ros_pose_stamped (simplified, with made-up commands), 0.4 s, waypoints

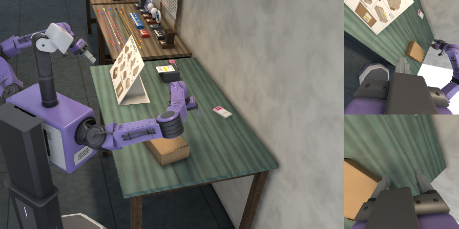R 587 -395 169, 41 -25 -88, 40 -81 42, 71. L 477 158 349, 36 -59 -72, -20 -80 56, 0. Base. Camera -735 -1007 1229, 71 39 -59, 53 -85 7
right_pose: {position: {x: 0.5867, y: -0.3947, z: 0.1686}, orientation: {x: 0.937, y: 0.246, z: 0.170, w: 0.180}}
right_gripper: {position: 0.0709}
left_pose: {position: {x: 0.4775, y: 0.1577, z: 0.3487}, orientation: {x: 0.927, y: -0.036, z: 0.207, w: 0.312}}
left_gripper: {position: 0.0000}
base: {forward: 0.0000, left: 0.0000, turn_left: 0.000}

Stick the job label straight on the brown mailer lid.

right_pose: {position: {x: 0.5847, y: -0.3966, z: 0.1689}, orientation: {x: 0.937, y: 0.246, z: 0.171, w: 0.180}}
left_pose: {position: {x: 0.4773, y: 0.1559, z: 0.3486}, orientation: {x: 0.927, y: -0.036, z: 0.207, w: 0.311}}
base: {forward: 0.0049, left: 0.0002, turn_left: 0.050}
